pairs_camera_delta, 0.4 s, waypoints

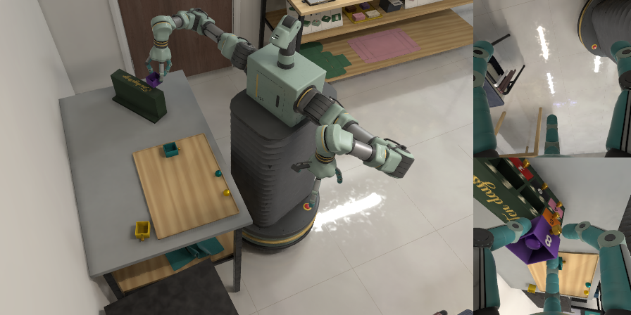R -352 -378 1912, -15 73 66, 96 28 -9, 46, tips 0 -37 146, 20 11 144, -28 17 147. L 269 90 1404, -1 62 79, -67 -59 45, 142, tips 0 82 147, 71 -41 147, -71 -41 147. Base. Camera 1467, 1 -62 -79

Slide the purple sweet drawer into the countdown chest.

R: position x=-36 y=-68 z=+85 rotation rx=+0.4 ry=-3.8 rz=-4.3 grip=-15 thumb thumb_x=+0 thumb_y=+7 thumb_z=-2 index index_x=+0 index_y=+0 index_z=+0 middle middle_x=+7 middle_y=-10 middle_z=-3 | L: position x=+0 y=+0 z=+0 | base forward=+0 left=+0 turn_left=+0.0
